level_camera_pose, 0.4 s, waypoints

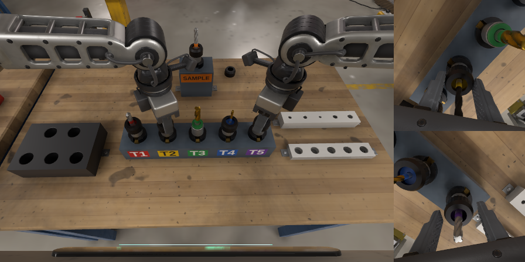R 167 390 285, 0 100 0, 58 0 82, 52. L -80 391 280, 0 100 0, 44 0 -90, 41. Base. Head 0 57. Camera 519, 0 84 54, 100 0 0
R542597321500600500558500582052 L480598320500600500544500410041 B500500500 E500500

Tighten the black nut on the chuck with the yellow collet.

R542597321500600500557500582012 L480598320500600500543500410052
